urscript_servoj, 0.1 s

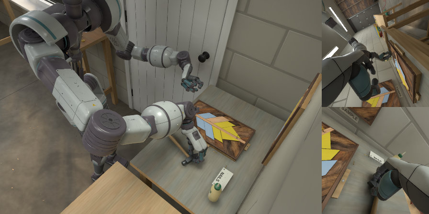R joints 91 28 -112 98 41 -84 111, 692 -97 881, -3 -13 -99, 88 -48 4, 14, tips 21 41 152, 34 73 154, 10 76 154. L joints -1 30 8 112 110 -52 -151, 583 258 996, 94 -32 -13, 30 94 -15, 6, tips 24 -39 133, 26 -77 135, 9 -54 92. Torso joints 557. Base. Camera 787 -750 1897, -27 63 -73, 90 43 3
servoj([1.5851, 0.4851, -1.9595, 1.7101, 0.7191, -1.4696, 1.9330]) # right
rq_move(226) # right
set_thumb([0.021, 0.041, 0.152]) # right
set_index([0.034, 0.073, 0.154]) # right
set_middle([0.010, 0.076, 0.154]) # right
servoj([-0.0126, 0.5189, 0.1445, 1.9616, 1.9227, -0.9105, -2.6441]) # left
rq_move(242) # left
set_thumb([0.024, -0.039, 0.133]) # left
set_index([0.026, -0.077, 0.135]) # left
set_middle([0.009, -0.054, 0.092]) # left
set_torso([0.557])
set_base([0.000, 0.000, 0.0000])

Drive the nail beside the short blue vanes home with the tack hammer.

servoj([1.6212, 0.4987, -1.9543, 1.7471, 0.7430, -1.4791, 1.9269]) # right
rq_move(254) # right
set_thumb([0.025, 0.074, 0.138]) # right
set_index([0.031, 0.057, 0.148]) # right
set_middle([0.008, 0.058, 0.146]) # right
servoj([-0.0124, 0.5198, 0.1467, 1.9661, 1.9233, -0.9098, -2.6430]) # left
set_thumb([0.025, -0.039, 0.133]) # left
set_middle([0.009, -0.054, 0.093]) # left
set_base([0.000, 0.000, -0.0002])
